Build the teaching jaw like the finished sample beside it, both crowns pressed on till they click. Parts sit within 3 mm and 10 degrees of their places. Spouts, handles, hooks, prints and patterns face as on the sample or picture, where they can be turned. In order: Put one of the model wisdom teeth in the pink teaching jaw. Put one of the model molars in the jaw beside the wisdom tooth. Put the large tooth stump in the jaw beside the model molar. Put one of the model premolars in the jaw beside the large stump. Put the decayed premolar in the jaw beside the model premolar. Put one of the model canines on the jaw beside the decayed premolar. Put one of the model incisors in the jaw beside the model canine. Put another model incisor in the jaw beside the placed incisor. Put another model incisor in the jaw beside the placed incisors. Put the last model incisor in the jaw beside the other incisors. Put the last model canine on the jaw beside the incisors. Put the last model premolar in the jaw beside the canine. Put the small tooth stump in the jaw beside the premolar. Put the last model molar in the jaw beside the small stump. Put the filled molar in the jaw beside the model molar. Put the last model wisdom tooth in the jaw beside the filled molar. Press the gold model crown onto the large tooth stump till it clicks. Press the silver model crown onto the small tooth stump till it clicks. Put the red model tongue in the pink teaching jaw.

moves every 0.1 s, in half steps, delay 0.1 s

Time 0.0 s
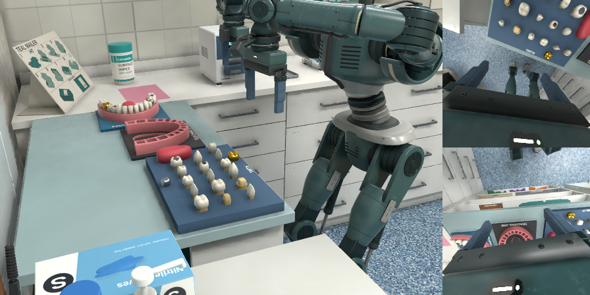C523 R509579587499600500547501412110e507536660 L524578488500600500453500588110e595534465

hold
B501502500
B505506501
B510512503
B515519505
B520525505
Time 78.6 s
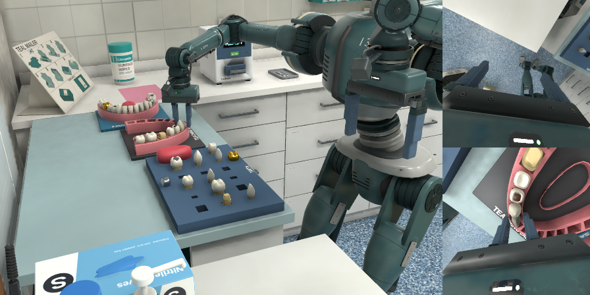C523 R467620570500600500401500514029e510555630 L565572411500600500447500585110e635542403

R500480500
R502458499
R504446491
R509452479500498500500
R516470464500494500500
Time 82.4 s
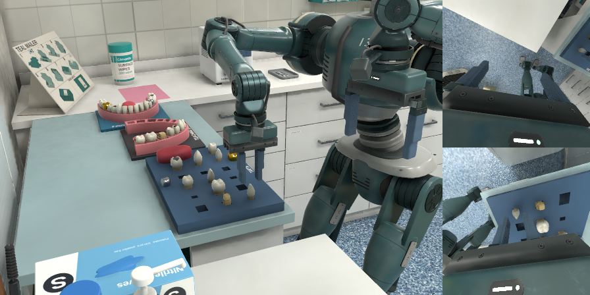C523 R515615464500600500406500466029e498546535 L565572411500600500447500585110e635542403

R500540500
R500536500
R502522499
R500510500
R500504500
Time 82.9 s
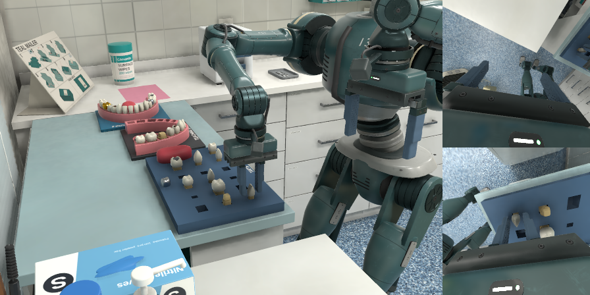C523 R515623464500600500406500466029e498550535 L565572411500600500447500585110e635542403

hold
hold
R500498500498498501472
hold
R500500500500500500500
hold
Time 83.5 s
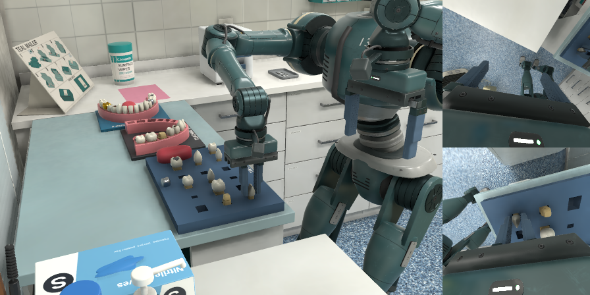C523 R515623464500600500406500465017e498550535 L565572411500600500447500585110e635542403

hold
hold
R500498500
R500492500
R500472500
R500448500
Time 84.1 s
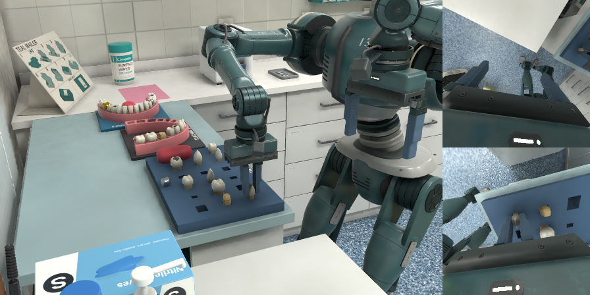C523 R515622464500600500406500465015e498550535 L565572411500600500447500585110e635542403

R499426503
R498416508
R491424521
R483442539500502500500
R473464563500504500500
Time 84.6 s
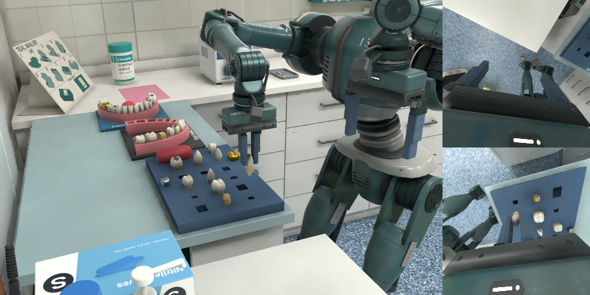C523 R514604467499600500406499465015e498541539 L565572411500600500447500585110e635542403

R462484585502504499500e469484585
R456496598502504499500e470488599
R454500603502506499500e475494603
R454500603e480500609
R455502605502504499500e487506610
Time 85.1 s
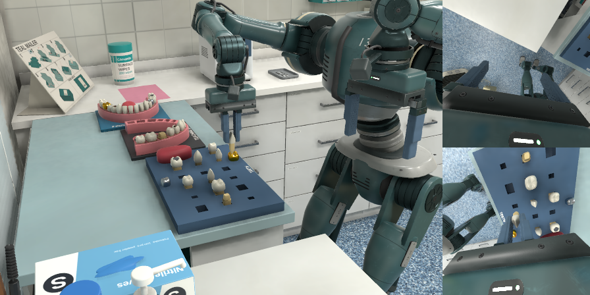C523 R503600491500600500405500470015e491537561 L565572411500600500447500585110e635542403

R453500606500506500500e496508612
R452500604500506500500e504510610
R453500606502504499500
R455500605502504499500
R454500603500506500500
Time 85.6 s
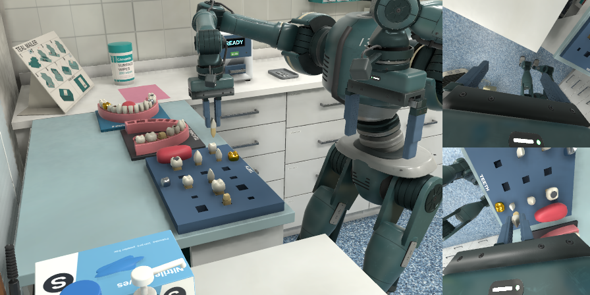C523 R493601516500600500404500473015e490539590 L565572411500600500447500585110e635542403

R454500603
R453500606503504501500
R453500606503506501500e542520584
R455500605
R454500603500504500500
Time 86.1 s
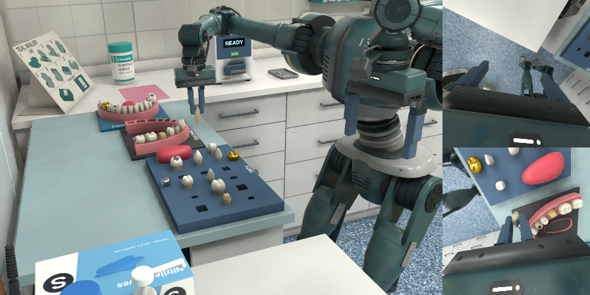C523 R481601543500600500403500478015e499546616 L565572411500600500447500585110e635542403

R454500603500504500500
R457500597500506500500
R462502585
R470504567
R481506545503502501500
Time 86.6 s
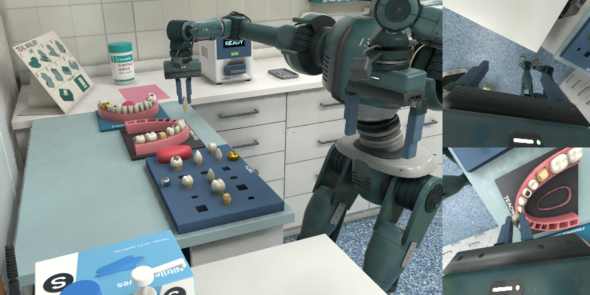C523 R469601570500600499402500482015e510553631 L565572411500600500447500585110e635542403

R490510524
R495512507
R496510502
R500506500
R500504500
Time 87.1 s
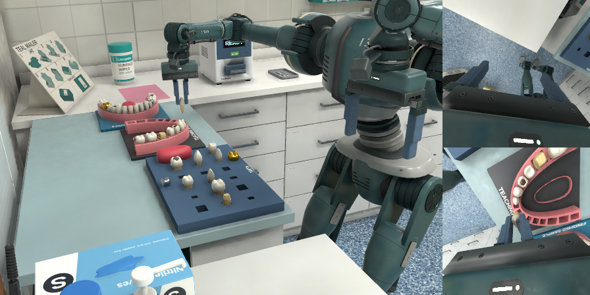C523 R467603575500600500402500483015e513555633 L565572411500600500447500585110e635542403

hold
hold
hold
R500508500
R500516500
R500528500
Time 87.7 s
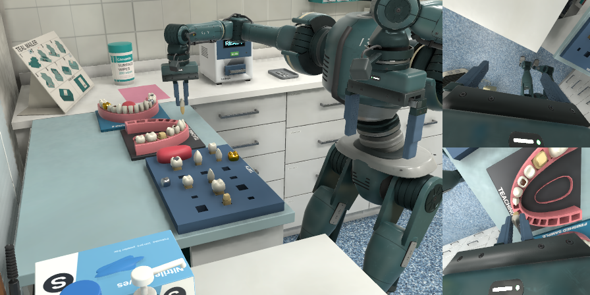C523 R467605575500600500402500483015e513555633 L565572411500600500447500585110e635542403

R500538500
R500546500
R500548500
R500542500
R500534500
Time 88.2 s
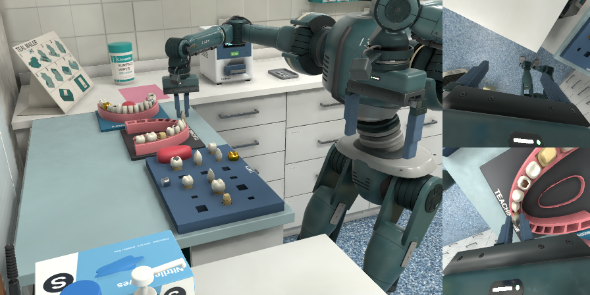C523 R467615575500600500402500482015e513556633 L565572411500600500447500585110e635542403

R500528500
R501528502
R501522502
R501516502
hold
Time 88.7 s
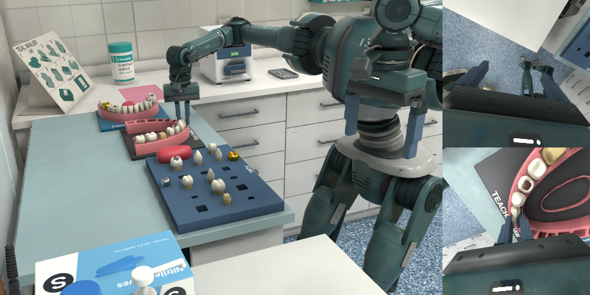C523 R467620575500600500402500482015e513557633 L565572411500600500447500585110e635542403

hold
R501510502
R501506502
hold
hold
R500500500500500500500
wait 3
R500500500500500500513
